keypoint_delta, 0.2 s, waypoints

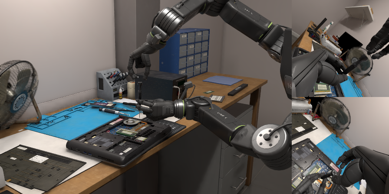R -20 225 1013, 0 100 -1, -89 1 45, 25, tips 13 21 105, 20 58 105, 5 58 105, -8 34 55, -18 32 50. L -17 314 1009, -80 0 60, 60 0 80, 6, tips 13 -30 105, 21 -48 106, 6 -48 105, -9 -36 47, -18 -35 42. Camera 450, 0 28 96, 100 0 0

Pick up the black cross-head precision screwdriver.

R507515500487501500499499494t500503500i500499500m500499500r500499500l501500500 L500500500497500496503500505t503484494i497509496m499507497r500500500l500500500
